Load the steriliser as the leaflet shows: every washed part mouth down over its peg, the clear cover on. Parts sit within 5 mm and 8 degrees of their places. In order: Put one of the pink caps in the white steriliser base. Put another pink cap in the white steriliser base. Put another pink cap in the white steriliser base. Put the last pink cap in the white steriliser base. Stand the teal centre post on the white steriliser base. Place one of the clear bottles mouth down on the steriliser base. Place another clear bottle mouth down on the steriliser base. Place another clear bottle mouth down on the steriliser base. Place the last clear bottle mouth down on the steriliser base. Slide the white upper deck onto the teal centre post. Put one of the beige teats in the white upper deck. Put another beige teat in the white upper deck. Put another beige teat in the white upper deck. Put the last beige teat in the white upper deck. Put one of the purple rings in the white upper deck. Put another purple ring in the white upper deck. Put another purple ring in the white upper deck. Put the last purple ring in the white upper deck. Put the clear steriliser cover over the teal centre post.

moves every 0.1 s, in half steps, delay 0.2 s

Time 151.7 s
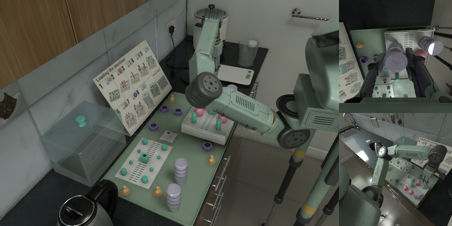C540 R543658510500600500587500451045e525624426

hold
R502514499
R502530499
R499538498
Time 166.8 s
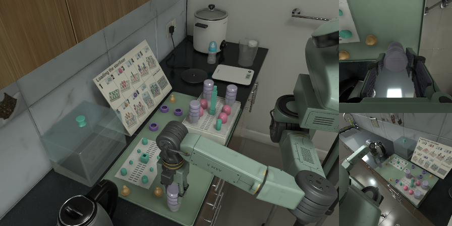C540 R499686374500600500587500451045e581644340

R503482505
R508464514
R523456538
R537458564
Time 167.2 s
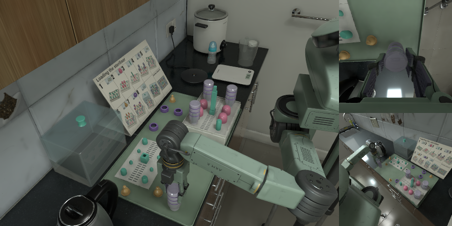C540 R500684374500600500587500451045e581642341

R548462581
R553468590
R555472593e502466512
R555474598e497462515
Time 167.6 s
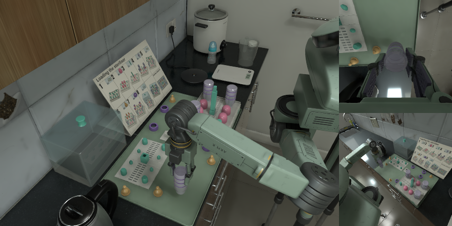C540 R508675389499600499587500451045e582635342

R554474596e483478514
R554476596e466492514
R556476595e461492516
R556476595e448496521
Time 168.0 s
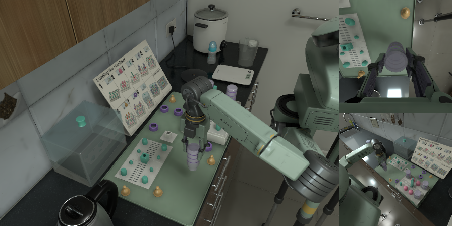C540 R521669412499600499587500451045e579630346

R557474597e443490529
R554476596e433490536
R553476594502500499500e440476544
R556476595e440472553
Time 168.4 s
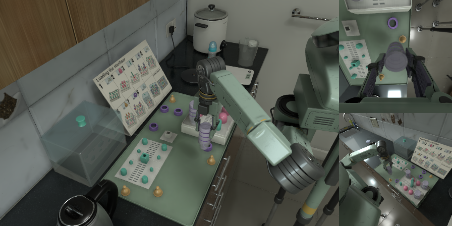C540 R532664430499600499587500451045e567627352

R555478593e439470560
R548482585e438478563
R540490569e442492556
R527496549e449506544
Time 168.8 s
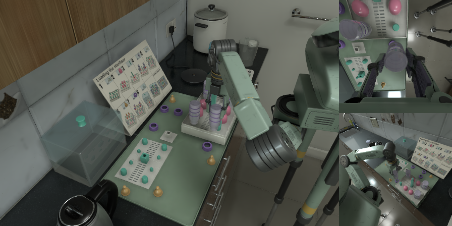C540 R545658451499600499587500451045e554620365

R512500523e471510522
R504500507
hold
hold
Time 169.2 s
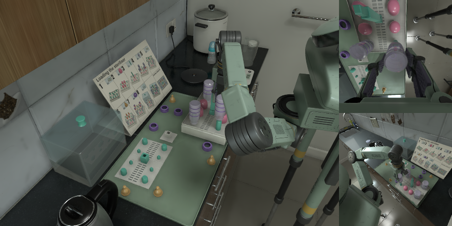C540 R549658458500600500587500451045e548621371

R498514501
R496530502
R496538502
R500538500
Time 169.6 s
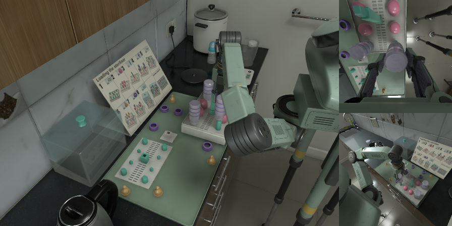C540 R548660458500600500587500451045e547622370

R500538500500500500500
R500538500
R500536500
R500530500
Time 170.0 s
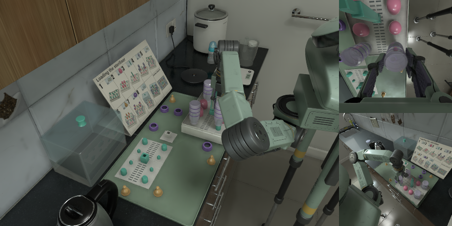C540 R548669458500600500587500451045e546625369

R500516500
R500504500
hold
hold
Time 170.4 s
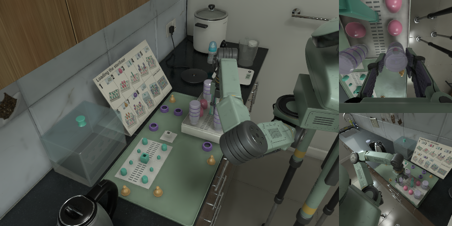C540 R548674458500600500587500451045e545627369

R500500500500500500519
hold
hold
hold
hold
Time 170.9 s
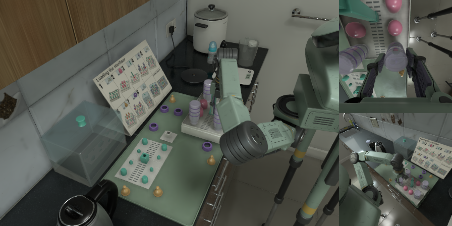C540 R548674458500600500587500451058e545627369

hold
R500488500
R500468500
R497442499
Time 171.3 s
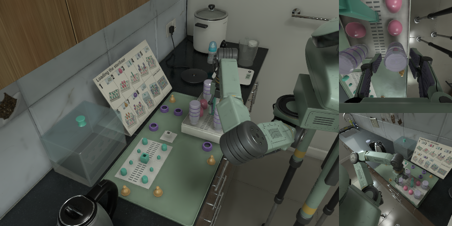C540 R548673458500600500587500451064e545627369

R495418498
R486406494
R474408489e512470509
R456430481500498500500
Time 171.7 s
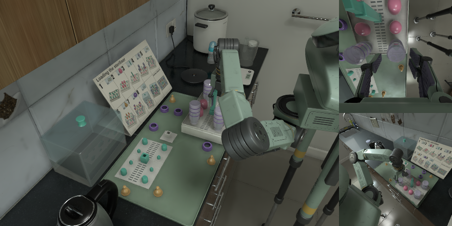C540 R547657457500600500587500451064e547622371

R440462473
R423492467
R412518463498498501500
R409536463498496501500
